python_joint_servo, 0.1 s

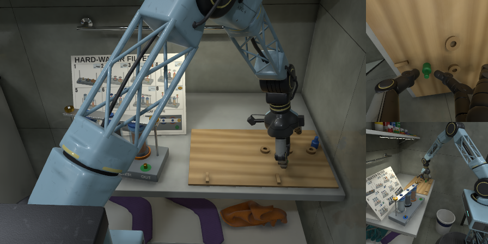R joints 38 43 -2 97 -17 37 -8, 586 -500 50, -6 -20 -98, 95 -31 0, 35, tips 0 -30 176, 30 124 157, 0 28 178, -30 124 157. Torso joints 466. Base. Camera -258 -244 780, 81 7 -58, 6 -100 -3
arm.servo_j([0.660, 0.744, -0.034, 1.691, -0.292, 0.647, -0.142])
arm.gripper.move(0.035)
arm.move_thumb(0.000, -0.030, 0.176)
arm.move_index(0.030, 0.124, 0.157)
arm.move_middle(0.000, 0.028, 0.178)
arm.move_ring(-0.030, 0.124, 0.157)
torso.move(0.466)
base.move(0.000, 0.000, 0.000)

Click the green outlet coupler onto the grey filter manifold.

arm.servo_j([0.657, 0.761, -0.039, 1.693, -0.295, 0.627, -0.136])
arm.move_thumb(0.000, -0.031, 0.176)
arm.move_index(0.030, 0.125, 0.157)
arm.move_middle(0.000, 0.027, 0.178)
